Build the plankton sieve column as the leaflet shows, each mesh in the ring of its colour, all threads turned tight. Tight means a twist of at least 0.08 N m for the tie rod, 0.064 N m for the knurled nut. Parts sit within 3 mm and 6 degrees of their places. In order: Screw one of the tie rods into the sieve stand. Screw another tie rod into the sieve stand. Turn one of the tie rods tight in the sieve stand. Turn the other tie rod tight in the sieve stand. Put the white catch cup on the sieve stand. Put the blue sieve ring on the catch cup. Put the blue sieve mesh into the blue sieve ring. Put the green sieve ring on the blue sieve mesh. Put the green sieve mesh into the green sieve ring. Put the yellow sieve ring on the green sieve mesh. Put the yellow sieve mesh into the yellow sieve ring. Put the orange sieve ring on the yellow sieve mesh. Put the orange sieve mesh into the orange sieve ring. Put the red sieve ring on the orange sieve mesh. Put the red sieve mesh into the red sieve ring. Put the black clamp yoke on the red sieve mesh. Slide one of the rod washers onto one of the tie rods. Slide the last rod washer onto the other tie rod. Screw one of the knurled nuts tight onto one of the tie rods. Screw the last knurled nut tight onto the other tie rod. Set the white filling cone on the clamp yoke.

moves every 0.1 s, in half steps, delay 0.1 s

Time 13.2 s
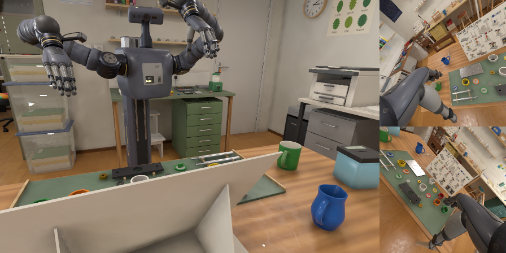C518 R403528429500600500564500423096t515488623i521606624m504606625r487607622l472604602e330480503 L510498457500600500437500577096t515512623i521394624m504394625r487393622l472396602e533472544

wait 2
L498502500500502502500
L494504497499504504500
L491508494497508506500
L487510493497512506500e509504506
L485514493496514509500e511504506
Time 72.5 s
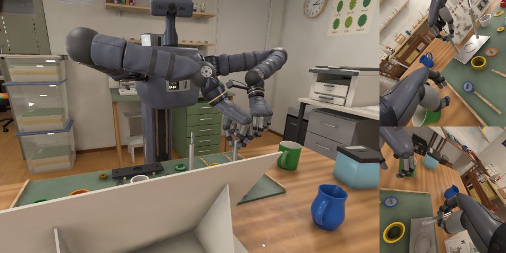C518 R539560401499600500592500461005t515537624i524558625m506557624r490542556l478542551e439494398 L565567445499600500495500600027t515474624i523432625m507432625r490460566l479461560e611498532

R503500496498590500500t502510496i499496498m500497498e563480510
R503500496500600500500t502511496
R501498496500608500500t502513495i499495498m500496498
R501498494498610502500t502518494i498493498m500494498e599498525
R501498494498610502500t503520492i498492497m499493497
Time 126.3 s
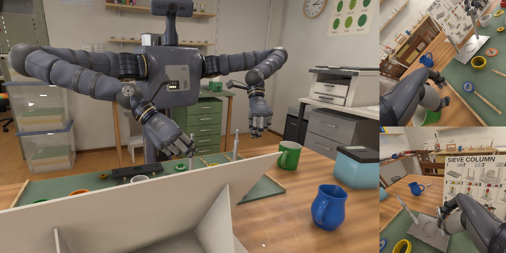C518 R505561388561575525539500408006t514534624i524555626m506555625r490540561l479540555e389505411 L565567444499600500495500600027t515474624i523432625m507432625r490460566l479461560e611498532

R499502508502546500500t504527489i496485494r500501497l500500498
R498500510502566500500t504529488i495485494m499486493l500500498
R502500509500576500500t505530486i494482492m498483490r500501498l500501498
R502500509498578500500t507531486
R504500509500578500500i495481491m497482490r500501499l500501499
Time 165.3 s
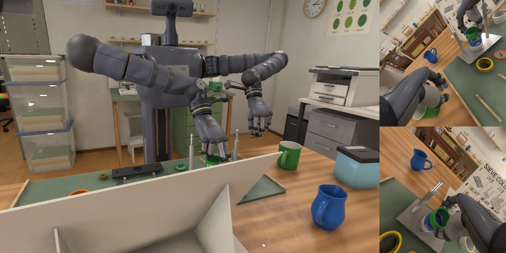C518 R523573395499600500546500411050t515514624i524579625m506579625r490543556l478542551e437499397 L565568444500600500481500598010t515466624i524440625m506440625r490460566l479460559e611502530

hold
hold
Rt499511499m500495499
hold
hold
R498504500
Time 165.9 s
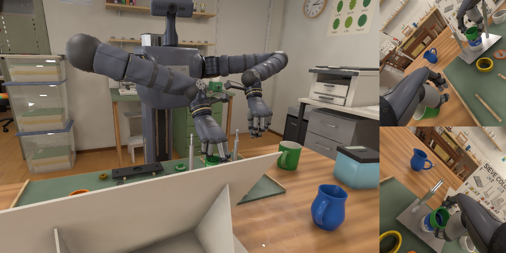C518 R523573395499600500546500411050t514514624i524579625m506579625r490543556l478542551e437499397 L565568444500600500481500598010t515466624i524440625m506440625r490460566l479460559e611502530

R496508499
R496512501
R498514500
R500514500
R500512500t502511499
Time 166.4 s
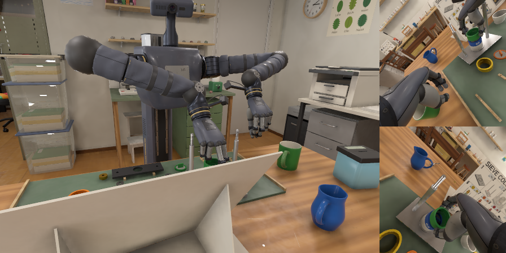C518 R522576395499600500546500411050t514514624i524579625m506579625r490543556l478542551e437501397 L565568444500600500481500598010t515466624i524440625m506440625r490460566l479460559e611502530

R500510500
R500510500
hold
hold
Rt500512499i500495500
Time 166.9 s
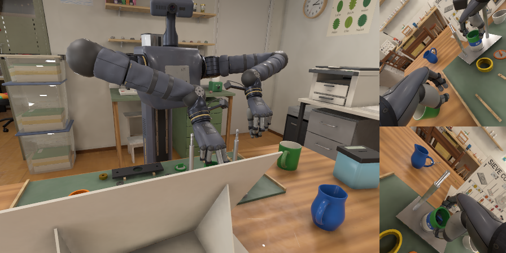C518 R522578395500600500546500411050t515514624i524579625m506579625r490543556l478542551e437502397 L565568444500600500481500598010t515466624i524440625m506440625r490460566l479460559e611502530

Rm500494499
L498500500t500503500i500498500m500498500
L488504498
L471508494
L445516492500498498500
Rt501511499m500495500 L423522487500496498500e483508419
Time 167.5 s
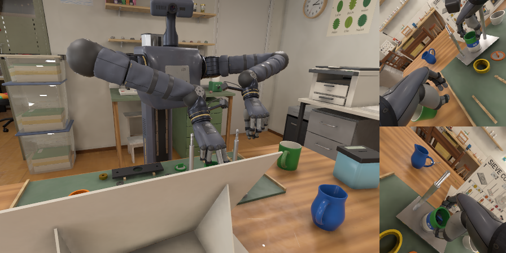C518 R522578395499600500546500411050t515514624i524579625m506579625r490543556l478542551e437502397 L558570443500600500481500598015t515469624i524438625m506438625r490460566l479460559e610503523

L409526485500494500500e472512403
Rt501510499m500495499 L401530483500492500500e458518390
L399530485500490500500e446526388
Rt501509499i499496500 L399528483500490500500e435532392
L399530483500490500500e424534396
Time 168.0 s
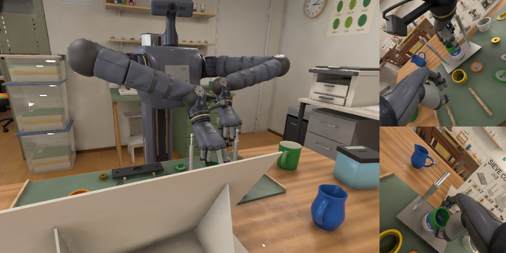C518 R522578395500600500546500411050t515514624i524579625m506579625r490543556l478542551e437502397 L531577439500600500473500596015t515469624i524438625m506438625r490460566l479460559e597509493

Rt501510499 L399530483500490500500e414536404
Rt501511499i499495499 L401530485500490500500e410536416
L403530486500490500500e406540427
L415528488e417536446
Rt501512499 L429524491500498500500e435546465
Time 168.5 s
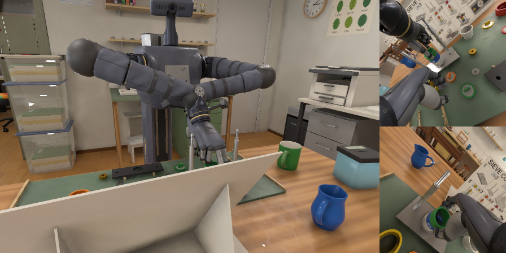C518 R522578395500600500546500411050t515514624i524579625m506579625r490543556l478542551e437502397 L507585435500600500465500594015t515469624i524438625m506438625r490460566l479460559e578517474

Ri500494500m500494499 L450520493e456554484
L471516494e472548495
L489512496e489540504
L498510500e499532508
L500506500e499514504
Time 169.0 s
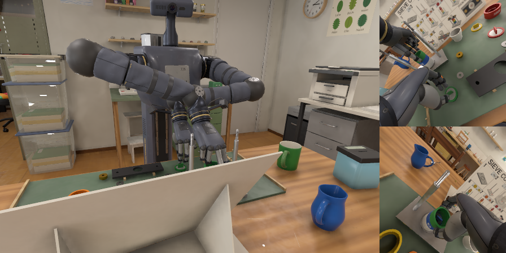C518 R522578395500600500546500411050t515514624i524579625m506579625r490543556l478542551e437502397 L497590433501600500464500593015t515469624i524438625m506438625r490460566l479460559e567530469

Rt501511499i499495500m500495500
Rt501510499
hold
Rt500507499i500497499m500497499 L502502500500498500500
Rt500502500i500499500m500499500 L502510500500496500500
Rt500499500i500501500m500501500 L500520498500494500500e497532507
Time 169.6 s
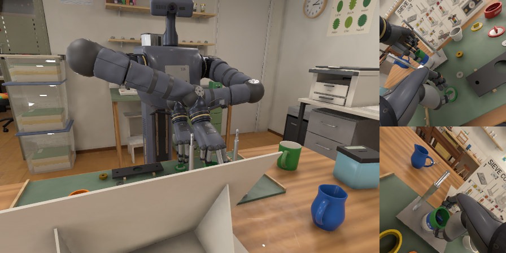C518 R522578395500600500546500411051t515514624i524579625m506579626r490543556l478542551e437502397 L497591433500600500463500593015t515469624i524438625m506438625r490460566l479460559e567532470

Rt500498500i500502500m500502500 L500522498500492500500e494538509
R500496500t500497500i500503500m500503500 L500518500e497528507
R500476500t500496500i500504500m500504500 L500508500498498500500e497518506
R500460502t500495500i500505500m500505500r500500503l501498502 L500502500e500506502
R500470502r500499504l500499503
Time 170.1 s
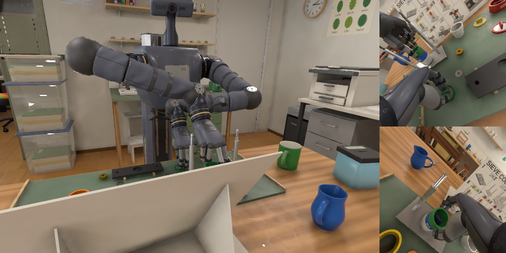C518 R522575395500600500546500411059t515510624i524584626m506584626r490543556l478542551e437501397 L497595432500600500459501591015t515469624i524438625m506438625r490460566l479460559e566539472

R500490500t500498500r500498507l501498505
Rl500499503
Rr500501503
R500498500r500500502l500500502 Lt500496500i500503500m500504500
R500486500r500500502 L500502502t500495500i500504500m500505500
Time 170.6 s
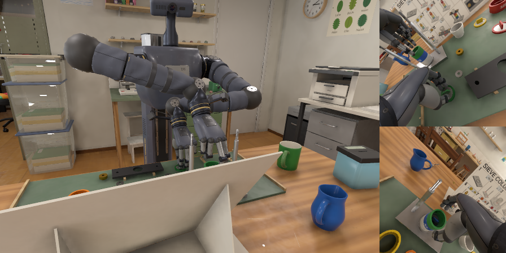C518 R522572395499600500546500411065t515507624i524586626m506586626r490542564l478540556e436499397 L497595433501600499459501591014t515468624i524439625m506439625r490460566l479460559e566539472

R500468500r500499502 Lm500505500e501516506
R496440499l500500502 Lt500496500i500504500m500505500
R492416499 Lt500496500i500504500m500505500
R482404499500496500500e465452514 Lt500496500i500504500m500505500
R469404494500492502500l501500501e450454517 L500500500t500501500i500505500m500502500
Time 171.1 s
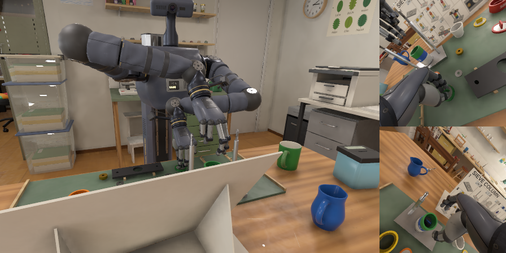C518 R520554394500600500547500412065t515507624i524586626m506586626r490541566l478540559e430491399 L497595433500600499459501591002t515462625i524445625m506447626r490460566l479460559e566541472

R445418488500486500500e421474520 Lt500497499i499501500m500501499
R422438481502480500500 L500498500t501492497i499502499m500503498r500500497l500500498
R406454478502480500500 L498488500t501491497e502504502
R401464477500482500500 L501470496i499503499r500500497l501500497e504492499
R401470477500488500500 L511450484500502500500t500493498m500504498r500500497e515468495
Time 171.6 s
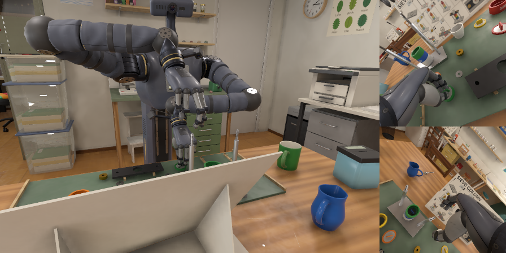C518 R499537389500600500560500420065t515507624i524586626m506586626r490541566l479539560e402490407 L497592432501600500459501591000t516461624i524445626m506447625r490460563l479460557e566540472

R402470477 L522432468r500500497l500500498e522454494
R412474479 L534428451500504500500r500500497l500500498e529452499
R426478484 L542430441500504500500e528450501
R449484488 L547434434500504500500r500499498l500499498
R467488492 L550442428500506500500
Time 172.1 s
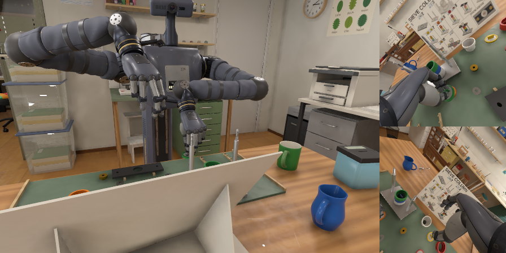C518 R478531384500600500562500422065t515507624i524586626m506586626r490541566l479539560e385497416 L505575420500600499462501593000t515461624i523445626m507447625r490460560l479460554e571530472

R481494494 L555458423
R489496496 L556472421500504500500r500499499l500499499e513476505
L551488426498504500500e509484504
L542500439e502494500
L528506459498502500500r500499499
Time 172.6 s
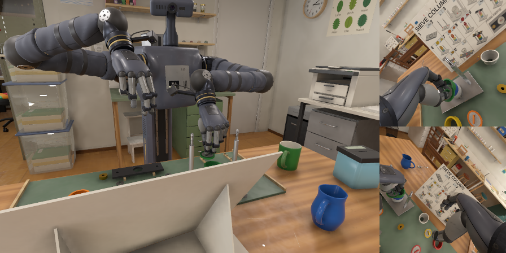C518 R474530383500600500562500422065t515507624i524586626m506586626r490541566l479539560e381500419 L521567398501600500466501594000t515461624i523445626m507447625r490459558l478458552e576522473

L517508475
R500500502 L508510487
L503510496
L500506500
hold
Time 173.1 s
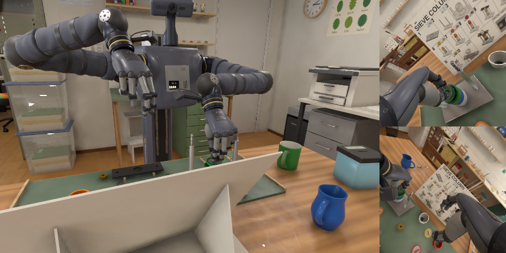C518 R474530383500600500562500422065t515507624i524586626m506586626r490541566l479539560e381500419 L523569395501600499467501594000t515461624i523445626m507447625r490458557l478458552e575523473

hold
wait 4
L500502502496508501500
L498502502492516500500
L499502504492516500500
L499502504494512501500
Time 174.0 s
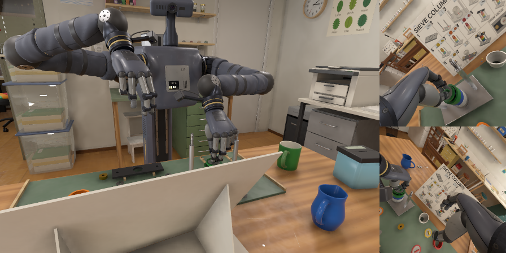C518 R474530383500600500562500422065t515507624i524586626m506586626r490541566l479539560e381500419 L523569395500600495474505596000t515461624i523445626m507447625r490458557l478458552e578524475

L500506502496506501500
L500508500
L500510498
L500510500
L500516500
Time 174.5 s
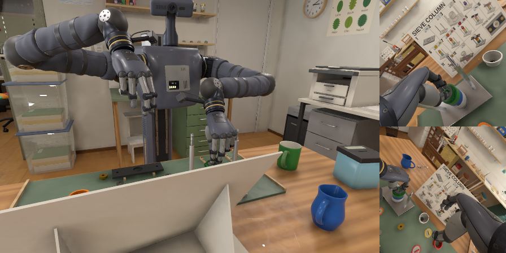C518 R474530383500600500562500422065t515507624i524586626m506586626r490541566l479539560e381500419 L523571395500600493478507597000t515461624i523445626m507447625r490458557l478458552e579526476

L500520500
hold
L500504502
hold
hold
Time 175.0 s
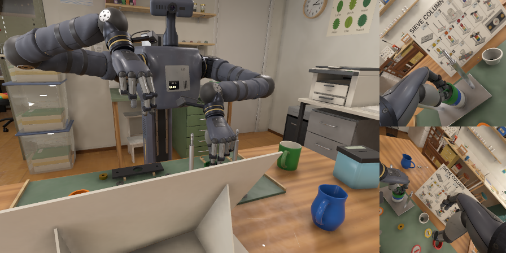C518 R474530383500600500562500422065t515507624i524586626m506586626r490541566l479539560e381500419 L523574395499600492478507597000t515461624i523445626m507447625r490458557l478458552e579528476

R500498500t500499500i500501500m500501500 L500500500t500495499i500502499m499503499
Lt500498500i500501500m500501500
Lt500501500i500499500m500499500
Lt500502500i500498500m500498500
Lt500503500i500497500m500497500
L500498500t500504500i500496500m500496500
L500486500t500502500m500495500r500500502l500500502
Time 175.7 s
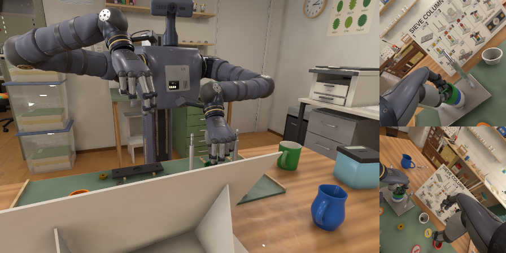C518 R474530383500600500562500422066t515506624i524587626m506587626r490541566l479539560e381500419 L523574395500600493478507597006t515464624i524442626m506444626r490458557l478458552e579528476

L499472504500502500500r500501504
L494460521502504500500l501502503e513472505
R502500502 L488452544502508500500l500501503
R511504508500498500500 L483462570506516499500r500500502l500500503
R523510517500496500500 L487482589511522498500l500500502
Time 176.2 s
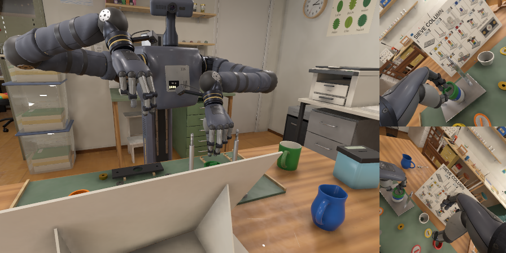C518 R474530383500600500562500422066t515506624i524587626m506587626r490541566l479539560e381500418 L521565402499600494483506598011t515466624i524440626m506440626r490459561l478460556e581523477

R543520531500492500500 L515494590510520500500r500500502l500500502
R561526542500488500500 L548502582506514499500r500500502e561496563
R572530550500488500500 L572506571l500500501e569494578
R577536555500486500500 L584508561502502500500r500500502
R575542555500486500500e562478465 L590510554r500501502l501501501
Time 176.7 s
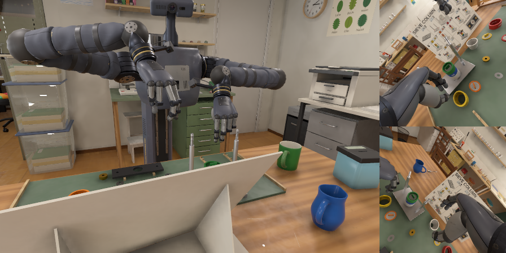C518 R491538395499600500570501429066t515506624i524587626m506587626r490541566l479539560e393495411 L533564426500600499496501600011t515466624i524440626m506440626r490459565l478460559e599521497

R574548553500486498500e567478468 L590510550
R570554550500486498500e571488469 L590508550
R566560547500486500500e573500467 L589508547
R565564545500486500500 L578508541
R563568544500486498500 L563506534
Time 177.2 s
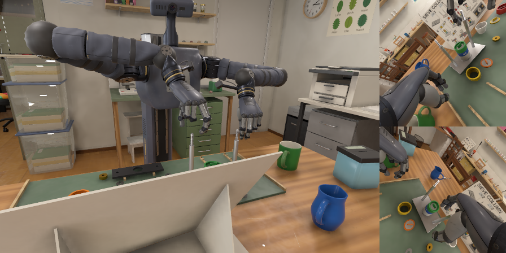C518 R510553409499600500579501439066t515506624i524587626m506587626r490541566l479539560e414493402 L557567439500600499496501600011t515466624i524440626m506440626r490460566l479461559e611521525

R559572542500486498500 L544504525
R556574539498486498500 L528502515
R552578536498486498500 L517502509
R547580533500486500500e565542488 L511502506
R536574525500488500500e554538494
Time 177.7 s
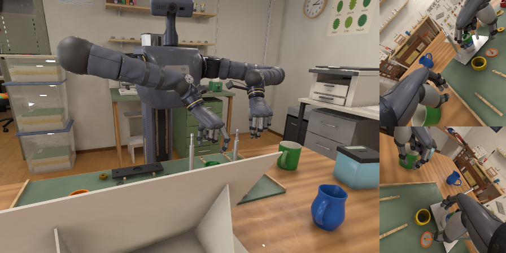C518 R525575420499600500587500451066t515506624i524587626m506587626r490541566l479539560e435503397 L565568444500600500496500600011t515466624i524440626m506440626r490460566l479461559e612521534

R523562517500490498500e535538498
R512546510500492498500 Le500492498
R504530503
R500520502500498500500
R500514500
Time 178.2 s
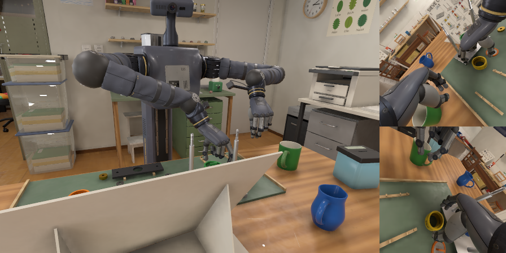C518 R529587423500600500590500456066t515506624i524587626m506587626r490541566l479539560e440510396 L565568444500600500496500600011t515466624i524440626m506440626r490460566l479461559e612520534

hold
R500500500
hold
hold
R500514500
R500528500
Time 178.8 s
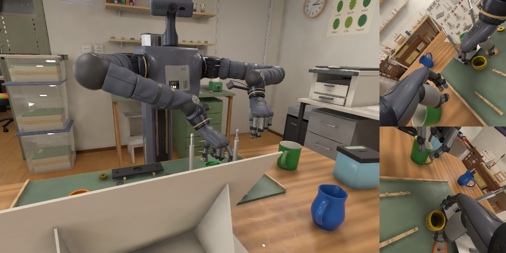C518 R529589423500600500590500456066t515506624i524587626m506587626r490541566l479539560e441511396 L565568444500600500496500600011t515466624i524440626m506440626r490460566l479461559e612520534

R498530500
R498524500
R500514500498500498500
R500504500
R500500500500500500500
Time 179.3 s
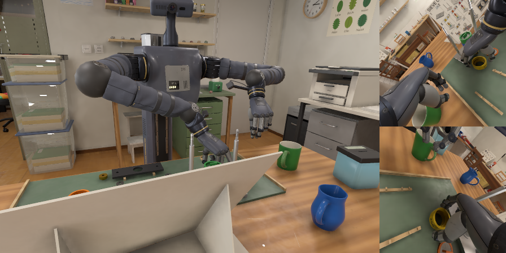C518 R529594423501600500590499456066t515506624i524587626m506587626r490541566l479539560e441516396 L565568444500600500496500600011t515466624i524440626m506440626r490460566l479461559e612520534

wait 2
Rt500505500i500496500m500496500
R500502500m500495500
Rt500505500i500496500m500495500
Rt500505500i500495500m500495500
Ri500495500m500496500
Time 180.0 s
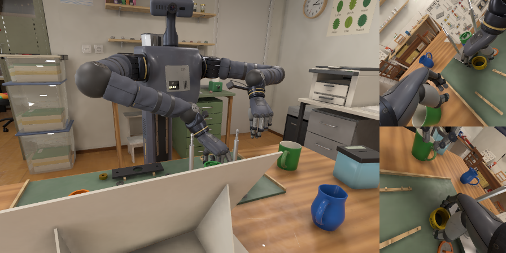C518 R529594423500600500590500456056t515511624i524583626m506582626r490541566l479539560e441516396 L565568444500600500496500600011t515466624i524440626m506440626r490460566l479461559e612520534

Ri500499500m500498499
Rt501514498i499494499m500493498r500500498l500500498
R498498500t502526495i499489498m500488496r500500497
R498486500500502500500t502528494i499487498m500486496r500500497l501500497
R496472499500506500500t501525495m500486497r500500497
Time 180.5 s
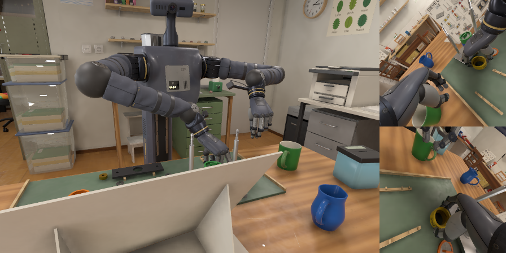C518 R529594423500600500590500456049t515515624i524579625m506579625r490541564l479540558e441516396 L565568444500600500496500600011t515466624i524440626m506440626r490460566l479461559e612520534

R487452493500514500500t501520497i499490499m500489498r500500497l501500498
R474436487500522500500t501516498i499492500m500491499r500500497l500500498e474458499
R465424481500530500500t501512499i499494500m500493499r500500497l500500498e473452503
R463416479500534500500t500509499i499496499m500494499l500500498e469452504
R466418467500534500500t500507499i499497499m500495499r500501498l500501498e464456505
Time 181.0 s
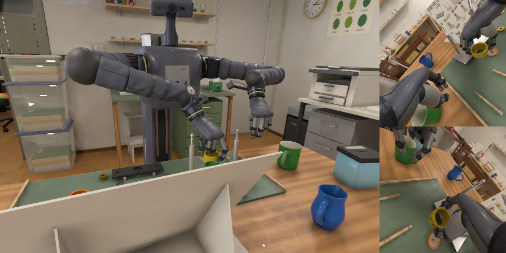C518 R522575419501600500577499436050t515514624i524579626m506579625r490540559l479540554e433505397 L565568444500600500496500600011t515466624i524440626m506440626r490460566l479461559e612520534

R472426452500534500500t500506500i500498500m500496500e472458509
R490450433500534502500r499502500
R509474420500534502500t501509499i500496500m500495499r499501500
R518492426500528500500t501510499r500501499l500501499
R519504441500522500500r500501498
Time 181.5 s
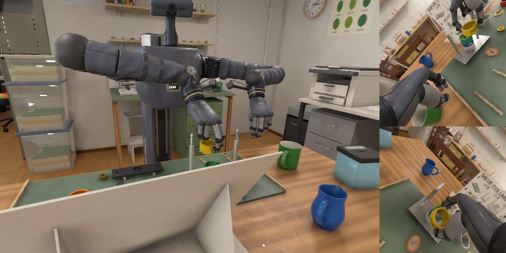C518 R521563401501600500554499416050t515514624i524579626m506579626r490542558l478541552e431499397 L565568444500600500496500600011t515466624i524440626m506440626r490460566l479461559e612520534

R514510460500516500500t500509499
R506510477498510500500
R502510488498506500500
R501508496t500508499
R500504500
